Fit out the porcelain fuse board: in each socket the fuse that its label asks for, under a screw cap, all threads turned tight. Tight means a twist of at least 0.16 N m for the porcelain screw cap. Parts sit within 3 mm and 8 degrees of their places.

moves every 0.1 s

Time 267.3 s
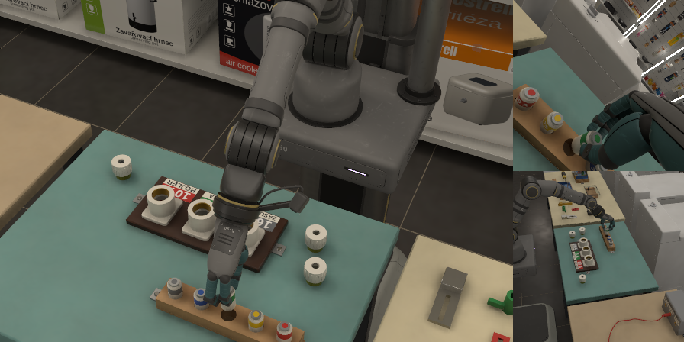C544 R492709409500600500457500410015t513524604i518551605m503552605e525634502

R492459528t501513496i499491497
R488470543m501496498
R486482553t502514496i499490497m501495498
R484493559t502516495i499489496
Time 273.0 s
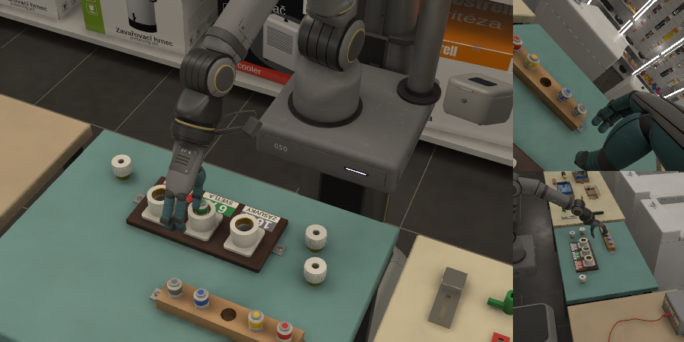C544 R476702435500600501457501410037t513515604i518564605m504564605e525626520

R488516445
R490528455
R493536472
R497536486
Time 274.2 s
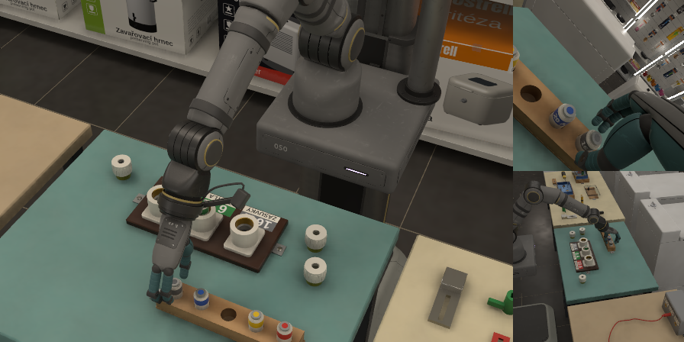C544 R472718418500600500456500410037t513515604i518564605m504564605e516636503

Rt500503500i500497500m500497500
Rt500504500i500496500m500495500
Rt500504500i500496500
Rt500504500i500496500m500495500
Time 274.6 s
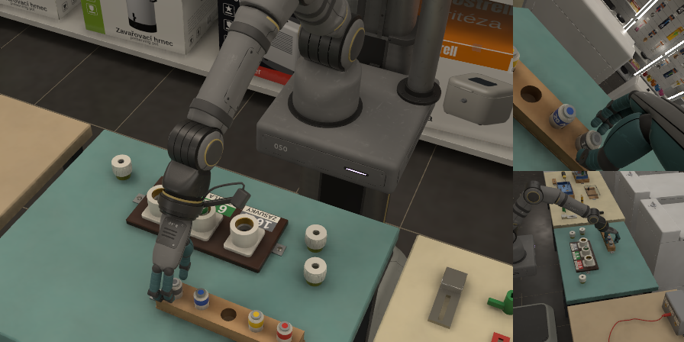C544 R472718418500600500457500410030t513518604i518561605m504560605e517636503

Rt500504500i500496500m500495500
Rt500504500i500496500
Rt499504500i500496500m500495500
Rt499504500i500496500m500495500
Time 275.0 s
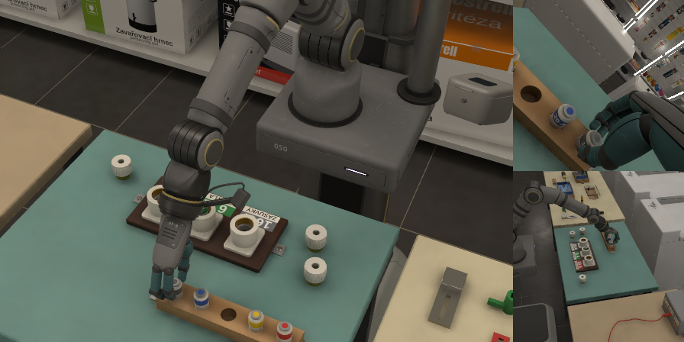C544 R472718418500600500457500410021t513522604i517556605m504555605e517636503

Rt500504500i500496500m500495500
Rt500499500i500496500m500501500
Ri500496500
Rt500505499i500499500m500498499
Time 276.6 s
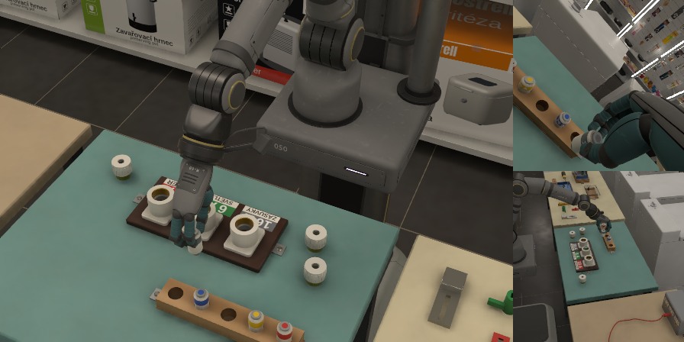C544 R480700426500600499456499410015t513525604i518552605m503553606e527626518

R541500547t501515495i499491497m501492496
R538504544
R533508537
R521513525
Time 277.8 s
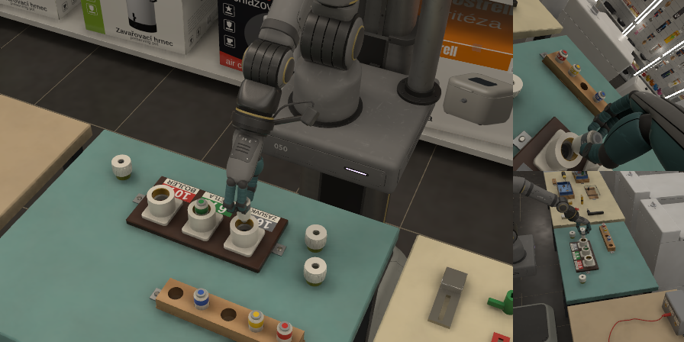C544 R498705447500600500456500410014t513525604i518551604m503552605e536623535

R500517500
R499519500
R499518500
R499516500
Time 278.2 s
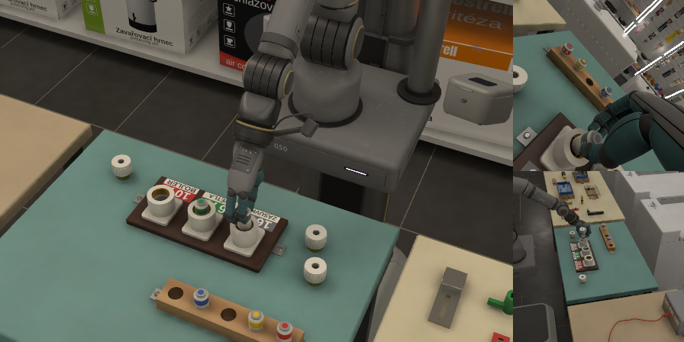C544 R498711447500600500457500410014t513525604i518551604m503552605e535623532

R499513500
R500510500
hold
R500503500
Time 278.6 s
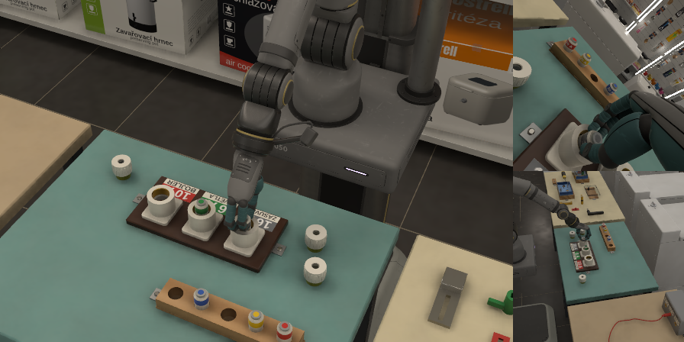C544 R498715447500600500456500410014t513525604i518551604m503552605e534623530

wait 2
Rt500512497i499495499m500494498
Rt500504499i500498499m500498499
Rt500499500i500501500m500501500
Rt500499500i500501500m500501500
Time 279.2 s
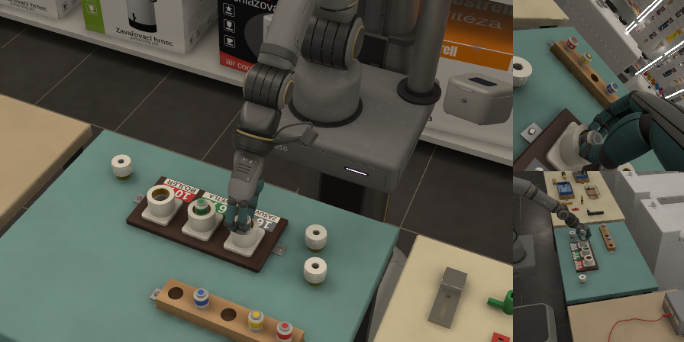C544 R498715447500600500457500410017t513523604i518552605m503553605e534623530

Rt500498500i500502500m500502500
Rt500498500i500502500m500502500
Rt500494500i500506500m500507500
Rt500490500i500509501m500510500
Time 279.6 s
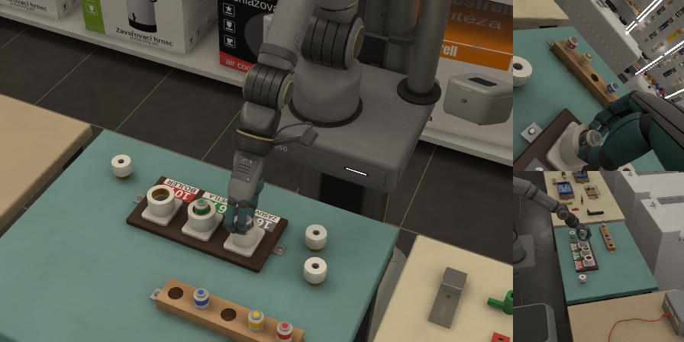C544 R498715447500600500456500410024t513520604i518557605m503558605e534623530

Rt500489500m500508500
Rt500494500m501506500
Rt500499500i500502500
Rt500502500m500501500
R499499500m500499500
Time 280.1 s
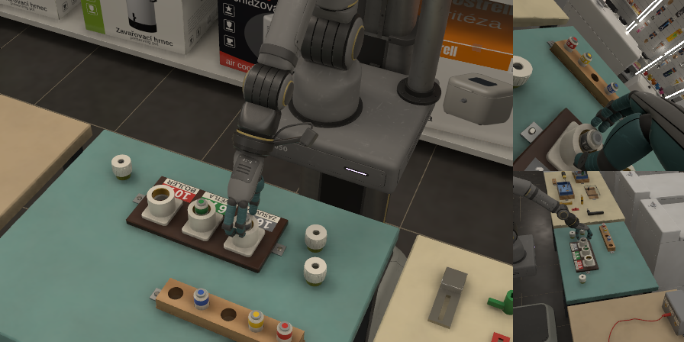C544 R498715447500600500457500410038t513513604i518563606m504565605e534623530

R499496500
R499491499
R500482498
R501473495
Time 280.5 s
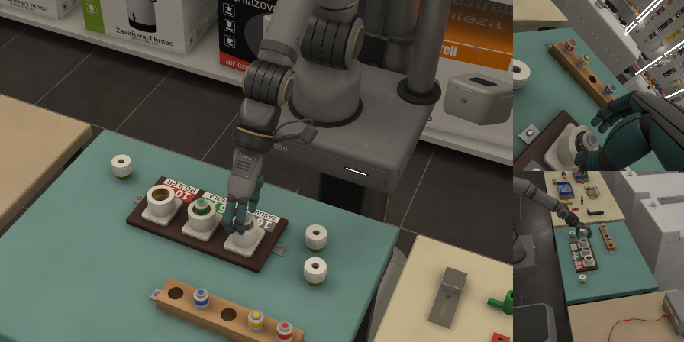C544 R498713447500600500456500410036t513514604i518563605m504564605e534623531

R505468482
R509470466
R514480451
R517491442
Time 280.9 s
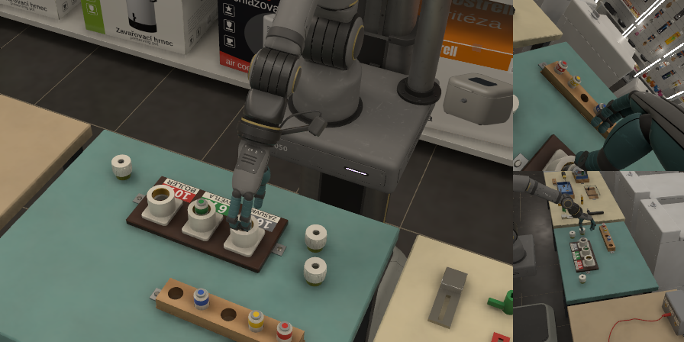C544 R501702437500600500456500410036t513515604i518563605m504564605e534623529

R519498439
R519500437
R519501437
R518503439
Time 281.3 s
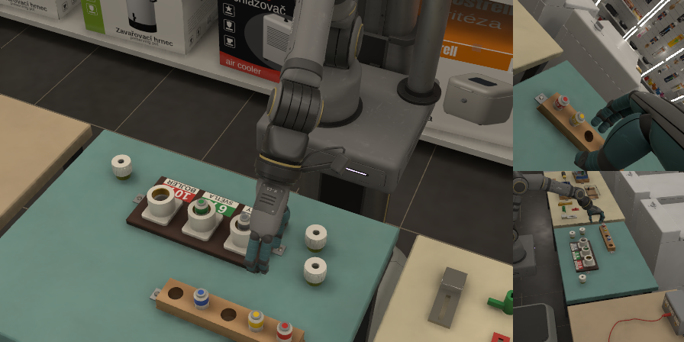C544 R507702416500600501456501410036t513515604i518563605m504564605e531628512

R516515446
R513528456
R508536472
R503536486
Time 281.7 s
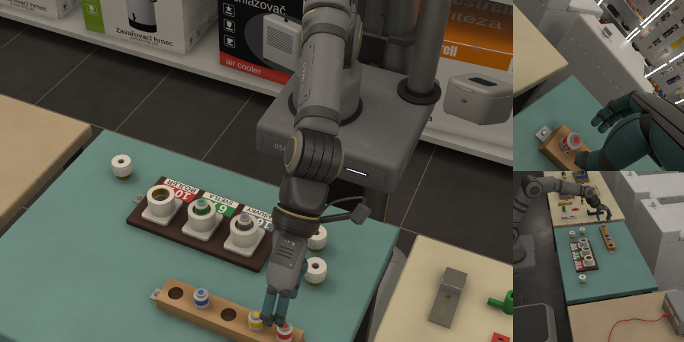C544 R512709399500600501456501410036t513515604i518563605m504564605e530636498

R500529496
R500522500
R499513501
hold
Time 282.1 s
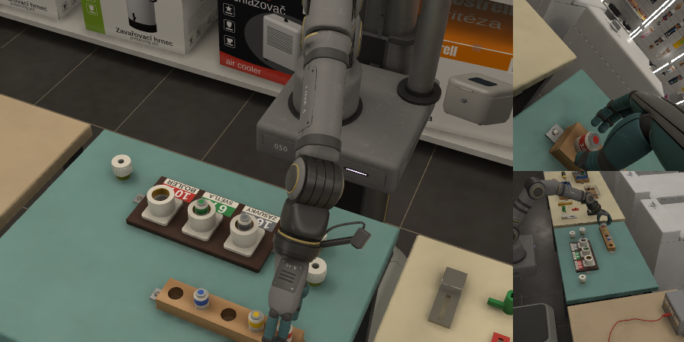C544 R513718398500600500456500410036t513515604i518563605m504564605e531639494

hold
hold
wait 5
R500499501t500505500i500495500m500495500
hold
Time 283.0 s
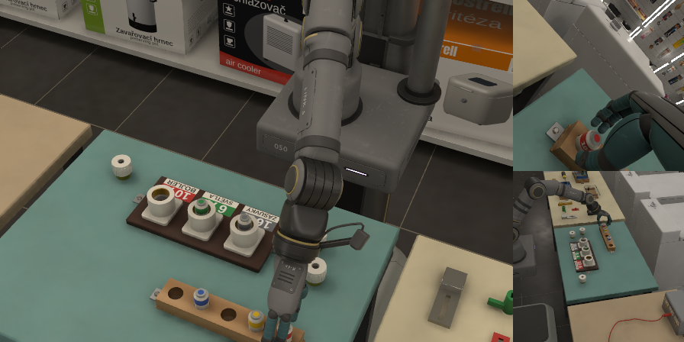C544 R513718398500600500456500410032t513517604i518561606m504561605e531639494

Ri500494500m500495500
Rt500504500i500494500m500495500
Rt500504500i500494500m500495500
Rt500504500i500494500m500495500
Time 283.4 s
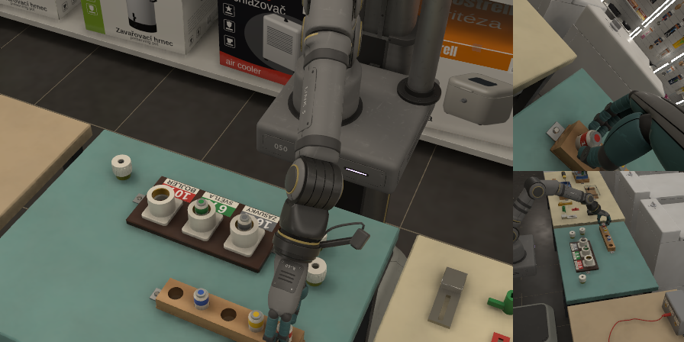C544 R513718398500600500456500410021t513521604i518554606m504555605e531639494

Rt500504500i500494500m500495500
Rt499504500i500494500m500495500
Rt499499500i500499499m500497500
R499500501t500506498i499495498m500499499
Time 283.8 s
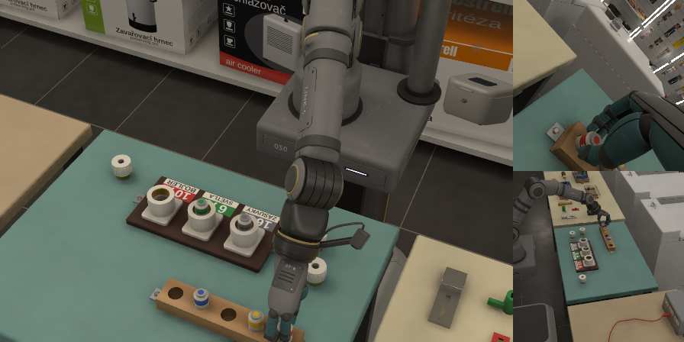C544 R513718398500600500456500410017t513521605i518551606m504552606e531639494

Rt501513496i499492497m500498498
Rt502516496i499491497m500497498
Ri500490497m500496498
Rm500495498
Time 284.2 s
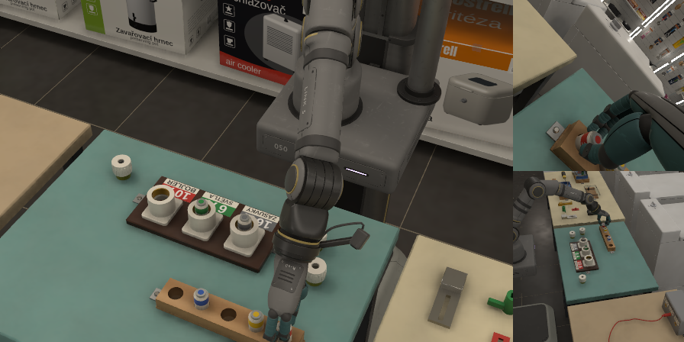C544 R513718399500600500456500410015t513524604i518550606m503553605e531639494

Ri499489496
Rt501514496
hold
Rt501515495
hold
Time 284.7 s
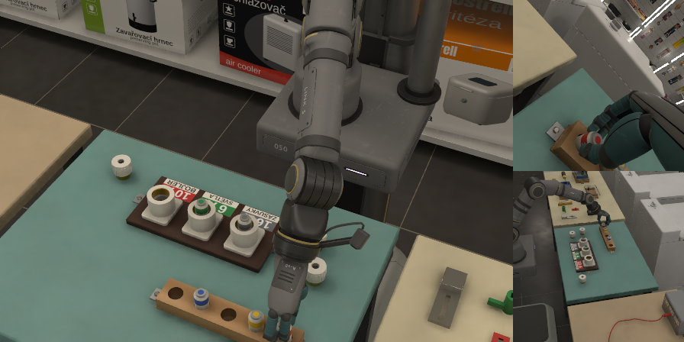C544 R513718399500600500456500410014t513524604i517550605m503552605e531639494

Ri500489496
hold
hold
R500495500
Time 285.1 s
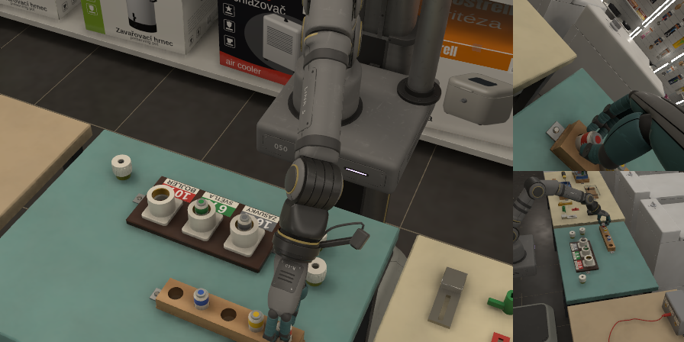C544 R513718399500600500456500410014t513524604i518550605m503552605e531639494

R500487500
R499475501
R497463504
R490457512
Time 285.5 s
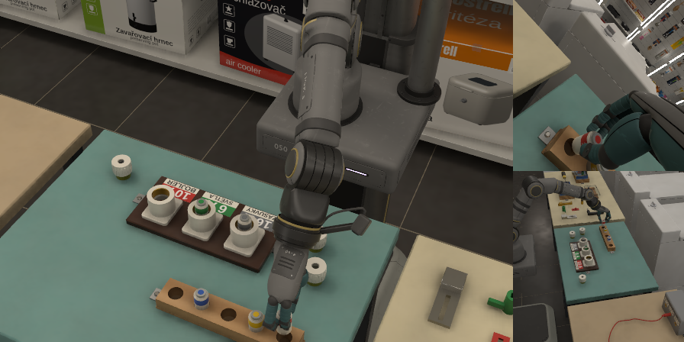C544 R512709399500600500456500410014t513524604i518550605m503552605e531637497

R480458525
R469468539
R462481549
R459492553
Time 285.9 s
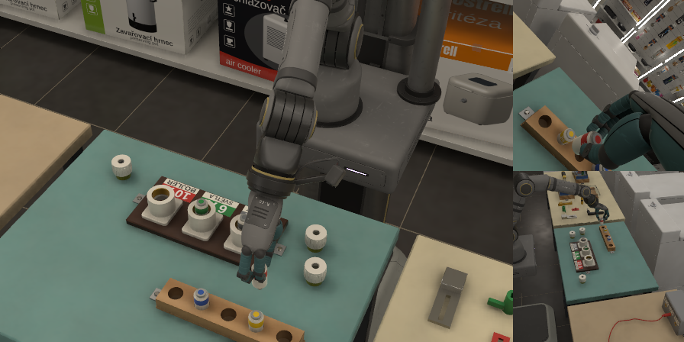C544 R502699413500600499457499410014t513524604i518550605m503552605e529630509

R458498554
R458500555
R457500555
R457500555
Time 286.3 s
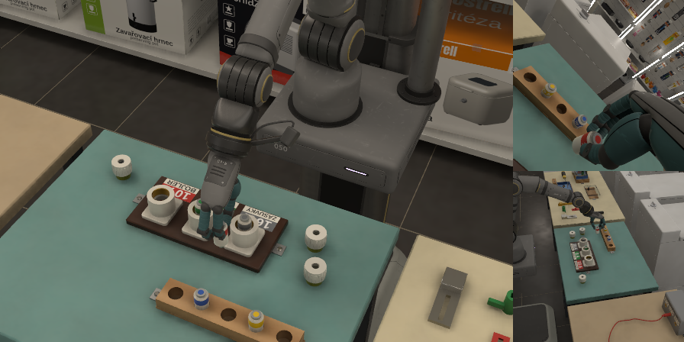C544 R488699432500600499456499410014t513524604i518550605m503552605e528625521

R457500555
R457500555
R457499555
R458500553
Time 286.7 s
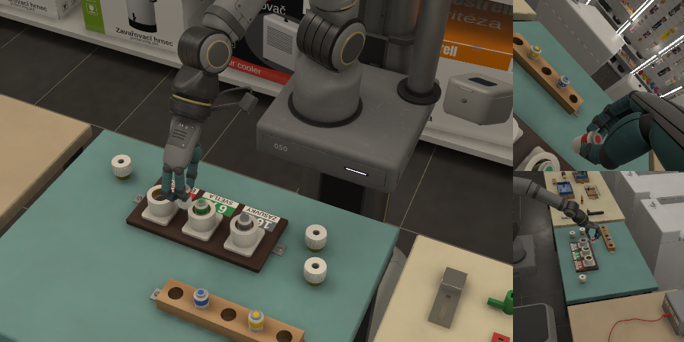C544 R473699451500600500456500410014t513524604i518550605m503552605e530623529

R461503550
R469508540
R480514525
R490515512
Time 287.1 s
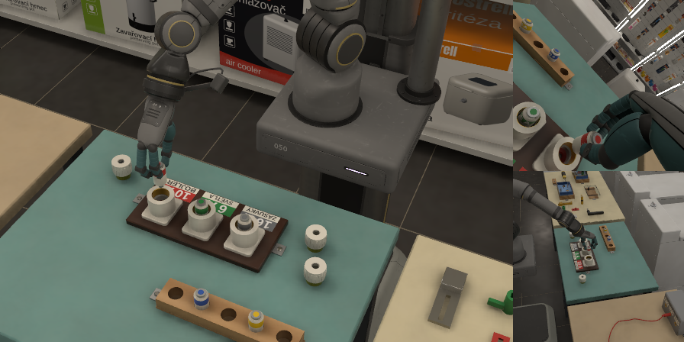C544 R463702464500600500457500410014t513524604i518550605m503552605e529623531

R497511503
hold
hold
hold
R499500500
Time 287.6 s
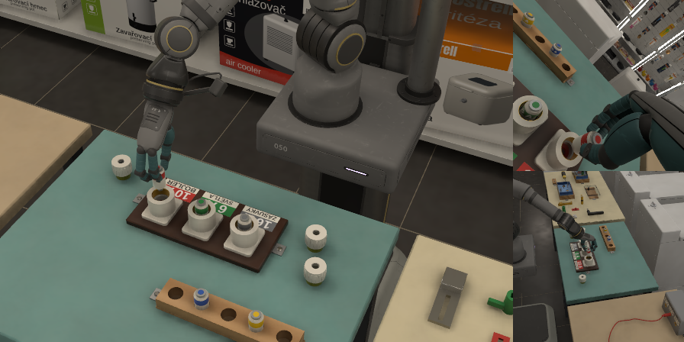C544 R463704464500600500457500410014t513524604i518550605m503552605e528623531

hold
R499503500
R500508499
R500514498t503515496i499488496m501494498
R500518498
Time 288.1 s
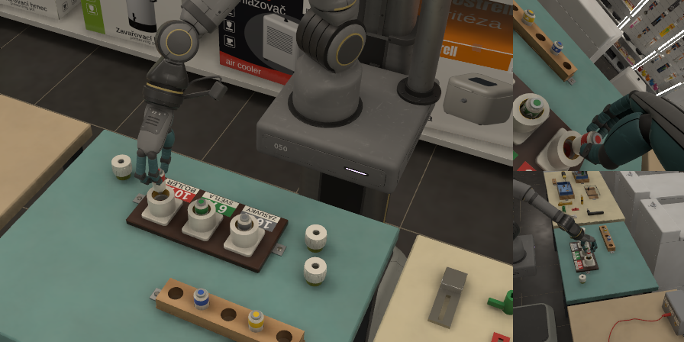C544 R463706464500600500456500410014t513524604i518550605m503552605e527624530

R500519499
R500518500
R500515500
R499512500
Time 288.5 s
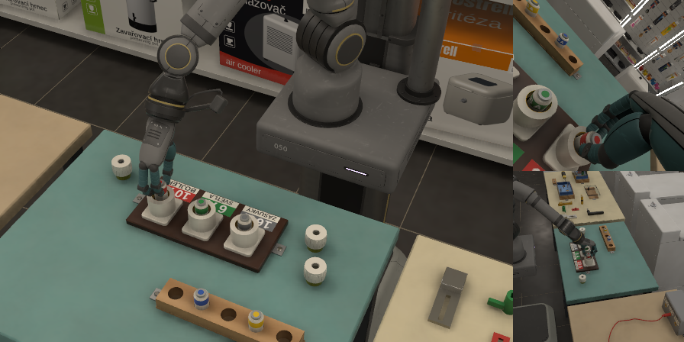C544 R463713464500600500457500410014t514524605i519549606m504552605e525624528

R499508500
hold
hold
R500501500
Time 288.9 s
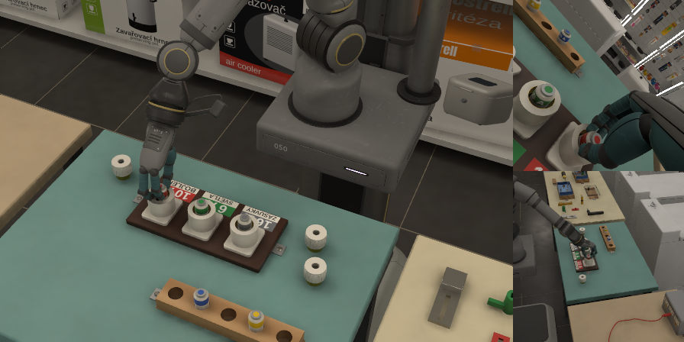C544 R463715464500600500456500410014t514524605i519549606m504552605e524625528

hold
hold
Rt501508498i499495498m500498499
Rt500499500i500499500m500499500
Ri500501500m500501500
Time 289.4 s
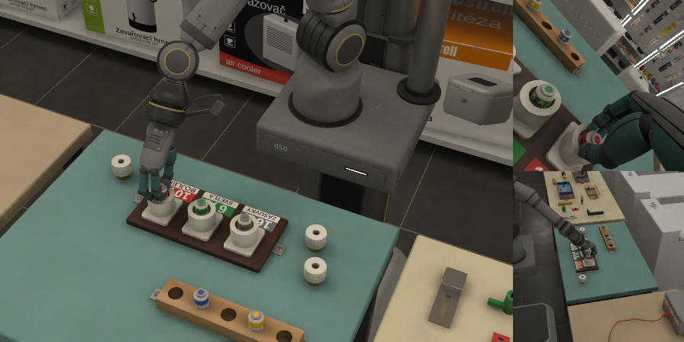C544 R463715464500600500457500410016t514523605i519550606m504552605e524625528

Rt500499500i500502500m500502500
Rt500499500i500502500m500503500
Rt500498500i500503500m500503500
Rt500492500i500513500m500508500
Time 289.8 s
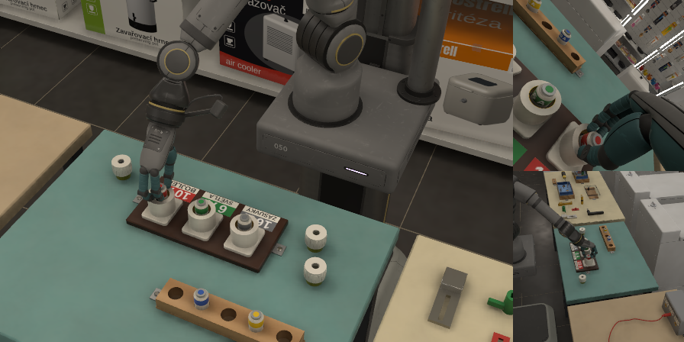C544 R463715464500600500457500410019t514521605i519551606m504555605e524625528

Rt499485499i500521499m500513500
Ri499523498m500512500
Rt499494500i499514498
Ri499501500m500504500
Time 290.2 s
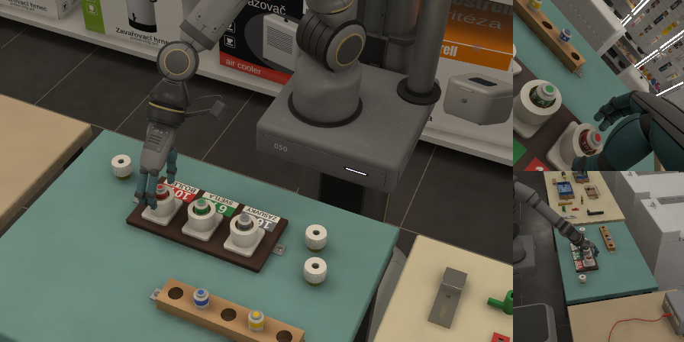C544 R463715464500600500457500410050t513508604i518574604m504568605e524625528

Ri500496501
R499498499t500501500i500495501
R500495499
R499488500500498500500
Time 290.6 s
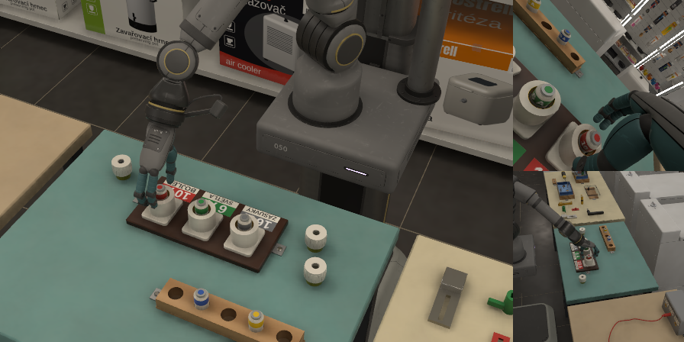C544 R463714464500600500457500410048t512509604i518570605m504569605e524625528

R499478500500494500500
R494471507500485500500
R485468517500472500500
R476473529500461500500
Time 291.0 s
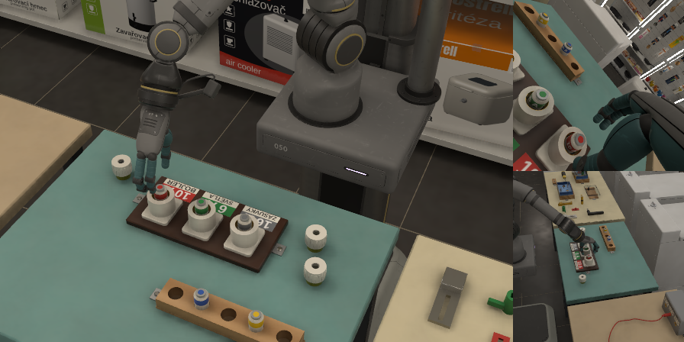C544 R461706466500600500471500404048t512509604i518569605m504569605e525624529

R469484537500454500500
R466494541500450499500
R464501543500449499500
R467510540500452499500
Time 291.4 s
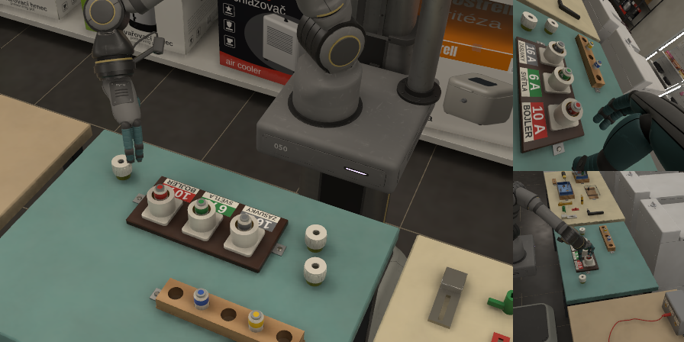C544 R450702479500600500528500404048t512509604i518569605m504569605e510629527

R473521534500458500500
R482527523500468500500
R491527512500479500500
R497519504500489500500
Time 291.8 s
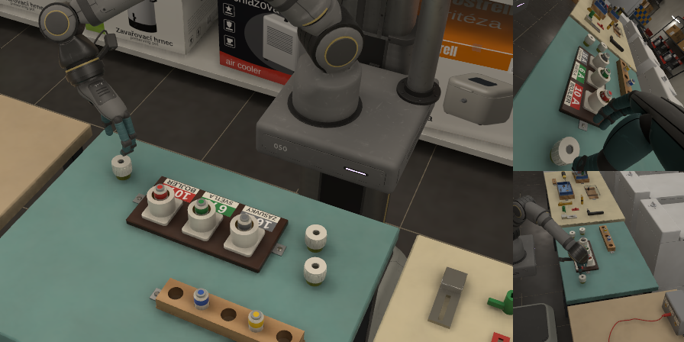C544 R442710489500600500565500424048t512509604i518569605m504569605e495639525

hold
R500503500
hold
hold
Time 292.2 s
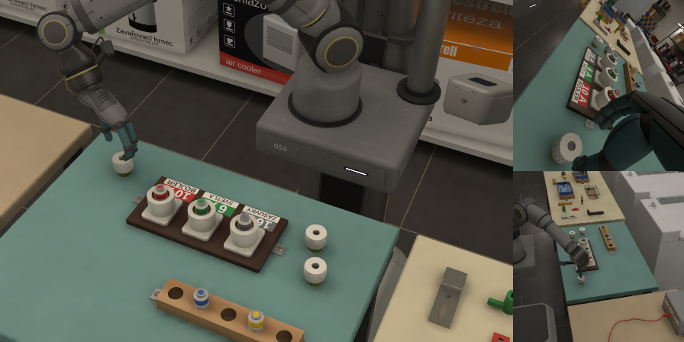C544 R442712489500600500568500427048t512509604i518569605m504569605e494641525

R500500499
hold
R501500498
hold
